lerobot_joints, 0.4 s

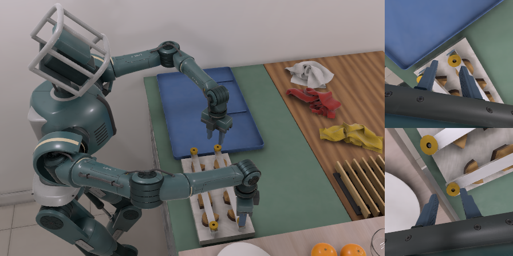R joints 107 32 -121 63 -68 78 -152, 590 -274 124, 0 -1 -100, 7 100 -1, 42. L joints 96 21 -96 79 -83 87 110, 522 78 128, -1 -1 -100, 79 -61 0, 41. Torso joints 385. Base. Camera 422 -1062 1239, 1 73 -68, 100 -1 0
{"right_j1.pos": 106.6, "right_j2.pos": 31.9, "right_j3.pos": -120.9, "right_j4.pos": 62.8, "right_j5.pos": -67.5, "right_j6.pos": 77.8, "right_j7.pos": -151.6, "right_grip.pos": 38, "left_j1.pos": 96.1, "left_j2.pos": 20.9, "left_j3.pos": -96.4, "left_j4.pos": 78.8, "left_j5.pos": -83.1, "left_j6.pos": 87.0, "left_j7.pos": 109.7, "left_grip.pos": 37, "t1.pos": 385.1, "forward.pos": 0.0, "left.pos": 0.0, "turn_left.pos": 0.0}

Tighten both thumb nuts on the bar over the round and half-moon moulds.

{"right_j1.pos": 106.6, "right_j2.pos": 31.9, "right_j3.pos": -120.9, "right_j4.pos": 62.8, "right_j5.pos": -67.5, "right_j6.pos": 77.8, "right_j7.pos": -151.5, "right_grip.pos": 38, "left_j1.pos": 96.0, "left_j2.pos": 17.7, "left_j3.pos": -97.3, "left_j4.pos": 74.5, "left_j5.pos": -82.7, "left_j6.pos": 86.4, "left_j7.pos": 141.5, "left_grip.pos": 37, "t1.pos": 385.1, "forward.pos": 0.0, "left.pos": 0.2, "turn_left.pos": 0.0}
